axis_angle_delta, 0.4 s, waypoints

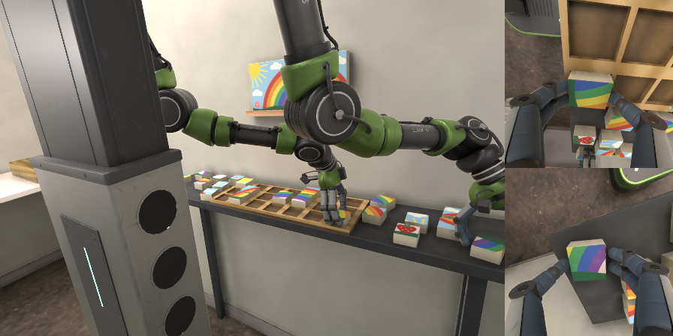R 377 -537 27, 0 0 -100, 23 97 0, 57, tips 0 -38 145, 12 36 147, -12 36 147. L 364 -218 35, -1 -21 -98, 100 0 0, 51, tips 0 34 145, 12 -33 146, -12 -34 146. Base. Camera -329 -454 408, 77 57 -29, 57 -82 -10

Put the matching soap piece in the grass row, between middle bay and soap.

right position: 0.0 0.0 0.0; gripper: 4.7; thumb: 0.0 0.5 0.0; index: 0.0 -0.5 0.0; middle: 0.0 -0.5 0.0
left position: 0.0 0.1 -0.1; rotation: 0.54 -0.82 -0.19 0.2; gripper: 3.8; thumb: 0.0 0.0 0.0; index: 0.0 0.0 0.0
base: 0.0 0.0 0.0
